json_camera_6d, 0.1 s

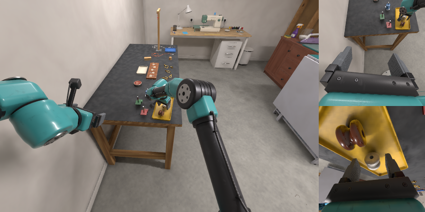R 35 -5 1003, 13 60 79, -81 -39 43, 64. L -255 28 488, -3 -7 100, 94 33 5, 94. Camera 708, 0 -75 -67
{"right": {"position": [0.035, -0.005, 1.003], "rotation": [-0.567, 0.696, -0.440, -0.814, -0.389, 0.432], "gripper": 0.064}, "left": {"position": [-0.255, 0.028, 0.488], "rotation": [0.328, -0.943, -0.056, 0.944, 0.326, 0.047], "gripper": 0.094}}

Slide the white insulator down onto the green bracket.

{"right": {"position": [0.037, 0.004, 1.017], "rotation": [-0.564, 0.705, -0.430, -0.814, -0.390, 0.429], "gripper": 0.064}, "left": {"position": [-0.255, 0.028, 0.488], "rotation": [0.328, -0.943, -0.056, 0.944, 0.326, 0.047], "gripper": 0.094}}
